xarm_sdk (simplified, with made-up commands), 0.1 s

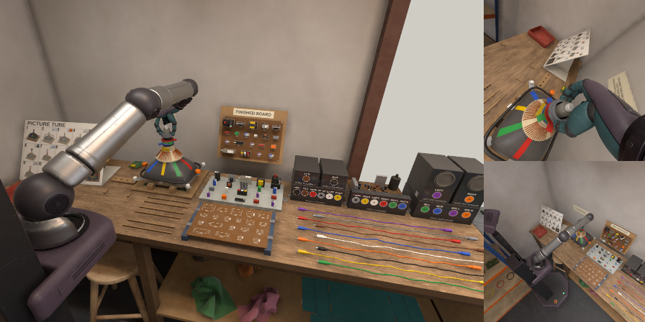R 686 1 267, -1 1 -100, -5 100 1, 42, tips 16 18 124, 24 74 125, 6 75 125, -10 42 56, -22 42 51. Base. Camera -336 -544 708, 87 16 -46, 20 -98 3
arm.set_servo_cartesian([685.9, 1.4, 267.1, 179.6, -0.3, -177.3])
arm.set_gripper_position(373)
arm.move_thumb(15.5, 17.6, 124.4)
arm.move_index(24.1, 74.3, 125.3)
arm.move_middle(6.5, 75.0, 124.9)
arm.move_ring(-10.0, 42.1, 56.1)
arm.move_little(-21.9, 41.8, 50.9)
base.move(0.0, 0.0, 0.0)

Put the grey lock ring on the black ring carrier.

arm.set_servo_cartesian([686.1, 0.8, 258.3, 179.6, -0.4, -177.3])
arm.set_gripper_position(244)
arm.move_thumb(16.7, 37.8, 120.4)
arm.move_index(22.9, 64.0, 123.4)
arm.move_middle(6.2, 64.6, 122.2)
arm.move_ring(-10.5, 41.6, 56.7)
arm.move_little(-21.5, 41.8, 50.8)
base.move(0.0, -0.1, 0.0)
